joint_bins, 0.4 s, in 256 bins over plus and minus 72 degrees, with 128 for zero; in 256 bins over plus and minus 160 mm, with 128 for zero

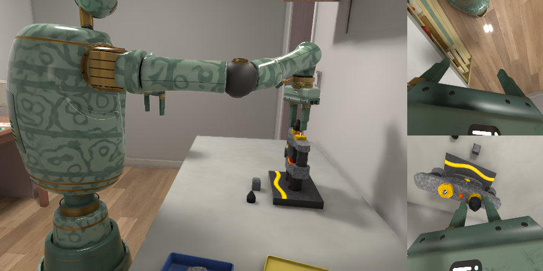R joints 92 40 -68 54 -150 128 155, 605 -394 219, 0 0 -100, 16 99 0, 39. L joints 103 56 -96 128 125 -105 114, 382 219 183, 0 0 -100, -15 99 0, 110. Torso joints 329. Base. Camera -147 -972 422, 54 80 -26, 83 -55 2

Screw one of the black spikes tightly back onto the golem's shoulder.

130 128 123 127 134 125 99 91 128 128 128 128 128 128 128 255 128 128 128 128
